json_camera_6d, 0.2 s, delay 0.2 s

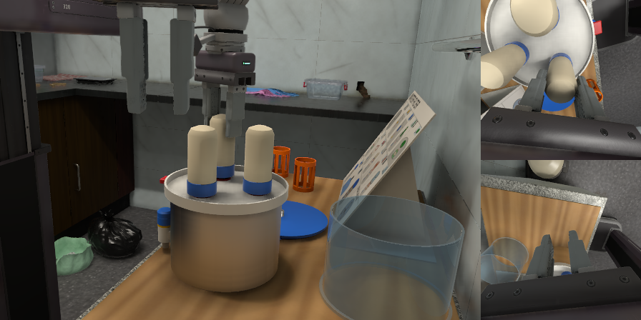R -68 -52 350, -4 96 26, -100 -3 -5, 26. L -30 -56 705, -5 96 27, -72 -22 66, 43. Base. Camera 375, 4 -96 -27
{"right": {"position": [-0.068, -0.052, 0.350], "rotation": [0.039, 0.264, -0.964, -0.999, -0.026, -0.047], "gripper": 0.026}, "left": {"position": [-0.030, -0.056, 0.705], "rotation": [-0.697, 0.161, -0.698, -0.715, -0.218, 0.664], "gripper": 0.043}, "base": [0.000, 0.000, 0.000]}

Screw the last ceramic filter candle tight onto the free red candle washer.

{"right": {"position": [-0.067, -0.052, 0.350], "rotation": [0.039, 0.264, -0.964, -0.998, -0.027, -0.048], "gripper": 0.026}, "left": {"position": [-0.030, -0.049, 0.707], "rotation": [-0.996, -0.061, 0.058, 0.072, -0.267, 0.961], "gripper": 0.037}, "base": [0.000, 0.000, 0.000]}
